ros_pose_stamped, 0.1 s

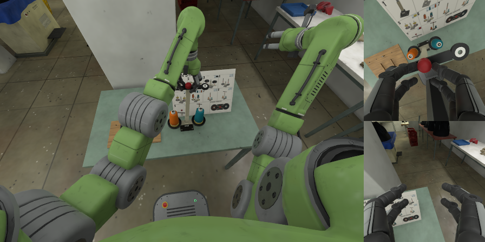R 622 -470 530, 83 -18 -53, -21 -98 0, 71, tips 19 -43 146, 18 44 146, -18 44 147, -18 -44 147. L 565 -93 386, 0 0 -100, -40 -92 0, 28, tips 18 22 147, 18 -22 147, -18 -22 147, -18 22 147. Base. Camera 103 -11 840, 53 -6 -85, -12 -99 0
right_pose: {position: {x: 0.6223, y: -0.4702, z: 0.5298}, orientation: {x: 0.869, y: -0.092, z: 0.484, w: 0.054}}
right_gripper: {position: 0.0710}
right_thumb: {thumb_x: 0.0186, thumb_y: -0.0434, thumb_z: 0.1464}
right_index: {index_x: 0.0184, index_y: 0.0436, index_z: 0.1463}
right_middle: {middle_x: -0.0184, middle_y: 0.0437, middle_z: 0.1465}
right_ring: {ring_x: -0.0184, ring_y: -0.0436, ring_z: 0.1467}
left_pose: {position: {x: 0.5653, y: -0.0934, z: 0.3859}, orientation: {x: -0.979, y: 0.206, z: 0.002, w: 0.000}}
left_gripper: {position: 0.0281}
left_thumb: {thumb_x: 0.0182, thumb_y: 0.0217, thumb_z: 0.1466}
left_index: {index_x: 0.0184, index_y: -0.0224, index_z: 0.1469}
left_middle: {middle_x: -0.0184, middle_y: -0.0219, middle_z: 0.1467}
left_ring: {ring_x: -0.0184, ring_y: 0.0218, ring_z: 0.1466}
base: {forward: 0.0000, left: 0.0000, turn_left: 0.000}

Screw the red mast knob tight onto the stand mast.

right_pose: {position: {x: 0.6224, y: -0.4704, z: 0.5297}, orientation: {x: 0.869, y: -0.091, z: 0.484, w: 0.054}}
right_gripper: {position: 0.0711}
right_thumb: {thumb_x: 0.0186, thumb_y: -0.0433, thumb_z: 0.1463}
right_index: {index_x: 0.0184, index_y: 0.0439, index_z: 0.1463}
right_middle: {middle_x: -0.0184, middle_y: 0.0440, middle_z: 0.1466}
right_ring: {ring_x: -0.0184, ring_y: -0.0439, ring_z: 0.1467}
left_pose: {position: {x: 0.5652, y: -0.0934, z: 0.3861}, orientation: {x: -0.979, y: 0.206, z: 0.002, w: -0.001}}
left_gripper: {position: 0.0100}
left_thumb: {thumb_x: 0.0182, thumb_y: 0.0077, thumb_z: 0.1417}
left_index: {index_x: 0.0184, index_y: -0.0014, index_z: 0.1389}
left_middle: {middle_x: -0.0184, middle_y: -0.0009, middle_z: 0.1387}
left_ring: {ring_x: -0.0184, ring_y: 0.0018, ring_z: 0.1386}
base: {forward: 0.0001, left: 0.0001, turn_left: 0.000}
